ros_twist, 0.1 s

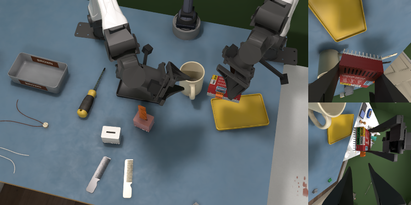R 352 30 1098, -3 91 -42, -50 35 79, 35. L 325 176 1049, 28 -47 -84, 92 -13 38, 66. Camera 963 69 2070, -48 -10 -87, -17 99 -2

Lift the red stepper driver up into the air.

right_twist: {linear: {x: -0.056, y: 0.127, z: -0.023}, angular: {x: -0.03, y: 0.12, z: 0.38}}
right_gripper: {position: 0.035}
left_twist: {linear: {x: -0.086, y: -0.004, z: -0.032}, angular: {x: 0.06, y: -0.27, z: -0.58}}
left_gripper: {position: 0.055}
